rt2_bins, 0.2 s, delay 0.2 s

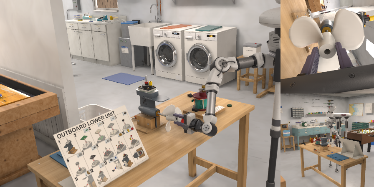R 463 584 113, 98 18 0, 0 1 100, 36. Base. Camera -826 1622 858, 80 -50 -33, -55 -83 -7

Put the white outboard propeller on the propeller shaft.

0 128 128 128 128 128 128 255 128 128 128
